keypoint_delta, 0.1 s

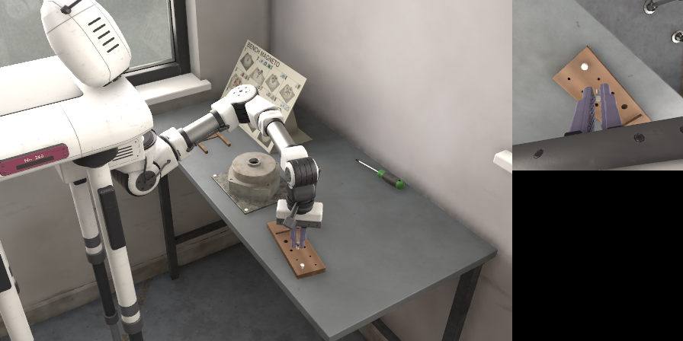R 104 980 1076, 0 100 0, -99 0 13, 9. Base. Camera 1065, 0 57 82, 100 0 0

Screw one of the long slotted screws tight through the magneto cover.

R495451517491500503508501499
